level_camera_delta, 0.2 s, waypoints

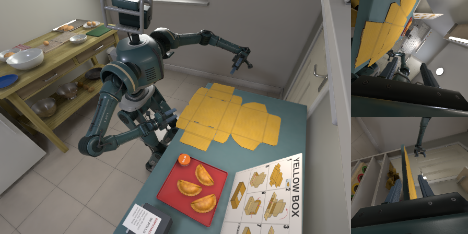R -60 744 728, 83 -1 56, -1 -100 0, 44. L 331 625 981, -52 3 -85, 27 -94 -20, 60. Base. Camera 755, -5 73 68, 100 7 0

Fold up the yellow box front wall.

R513504489 L500500499501500499500 B500500500
